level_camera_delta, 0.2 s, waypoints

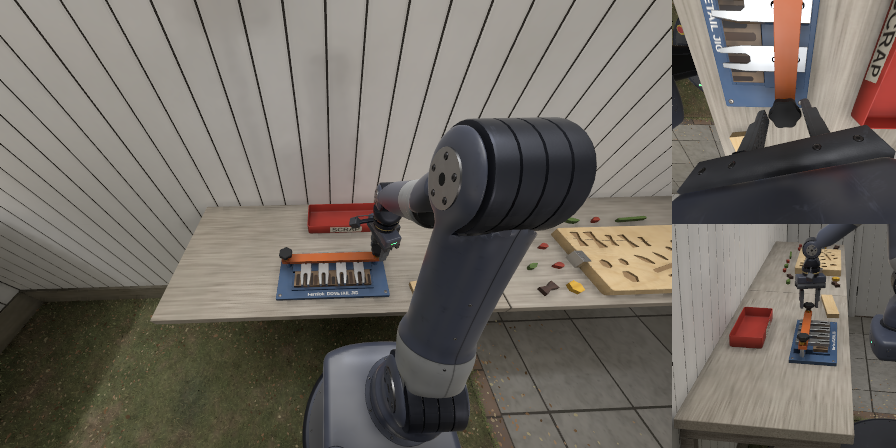R 134 582 407, 0 100 0, -35 0 94, 48. Base. Camera 673, 0 75 66, 100 0 0

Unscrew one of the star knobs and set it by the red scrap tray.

R500499500500560500500 B500500500
